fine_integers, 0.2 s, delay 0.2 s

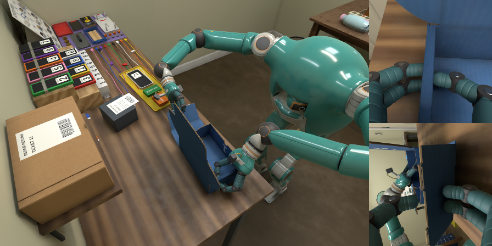R 574 -173 72, 12 94 -31, -3 -31 -95, 31, tips 0 -24 130, 12 23 131, -12 25 133. L 629 131 28, 73 -1 -68, -6 -100 -4, 4, tips 0 10 129, 12 -12 130, -12 -11 130. Base. Camera 905 373 739, -35 -57 -75, -84 54 -2
57438,-17343,7239,-18813,1110,-867,3076,0,-2379,12969,1151,2327,13103,-1152,2487,13252,62899,13148,2811,-28642,1132,-12438,449,0,1008,12875,1151,-1168,12989,-1152,-1135,12972,0,0,0

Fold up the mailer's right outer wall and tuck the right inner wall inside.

57907,-13037,13237,-19085,2031,-2225,3696,0,-2679,12969,1152,2727,13003,-1151,2722,12996,62962,13149,2047,-28444,1140,-12793,0,0,487,12656,1152,-287,12492,-1152,-356,12578,-6,-6,-1
